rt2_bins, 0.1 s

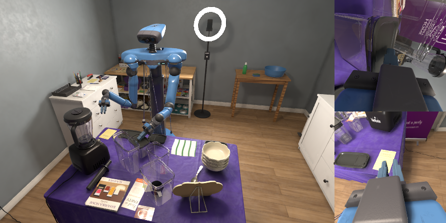R 415 -441 157, 87 10 -48, 11 -99 0, 16. L 766 -35 139, 67 -62 -40, 28 -28 92, 0. Base. Camera 1869 262 1017, -86 -6 -50, -6 100 -2

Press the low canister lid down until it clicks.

0 128 128 128 128 128 128 211 128 128 136 128 128 128 255 128 128 128
